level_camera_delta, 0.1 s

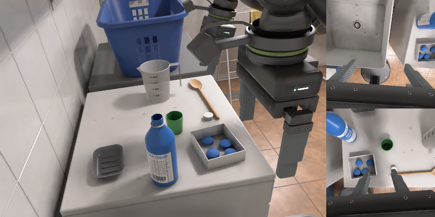R 91 310 668, -27 96 -6, -20 1 98, 48. L 116 246 284, 0 100 0, -13 0 99, 110. Camera 537, -5 55 83, 100 10 0

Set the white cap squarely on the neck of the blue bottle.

R507508540499499508500 L500500500500500500500
